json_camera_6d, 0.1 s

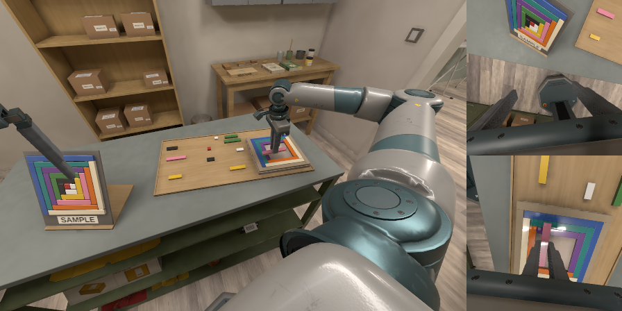R 181 -30 761, 9 70 70, -20 -68 71, 16. L -377 62 305, 0 72 69, 77 -44 46, 128. Base. Head -40 44. Camera 1440, 0 -72 -69
{"right": {"position": [0.181, -0.030, 0.761], "rotation": [-0.977, 0.198, -0.079, -0.195, -0.681, 0.706], "gripper": 0.016}, "left": {"position": [-0.377, 0.062, 0.305], "rotation": [-0.639, -0.533, 0.555, 0.769, -0.443, 0.460], "gripper": 0.128}, "base": [0.000, 0.000, 0.000], "head": [-0.692, 0.765]}

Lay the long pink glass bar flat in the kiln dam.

{"right": {"position": [0.220, -0.023, 0.763], "rotation": [-0.976, 0.204, -0.073, -0.195, -0.682, 0.704], "gripper": 0.000}, "left": {"position": [-0.377, 0.062, 0.305], "rotation": [-0.639, -0.534, 0.554, 0.769, -0.444, 0.460], "gripper": 0.128}, "base": [0.000, 0.000, 0.000], "head": [-0.692, 0.765]}
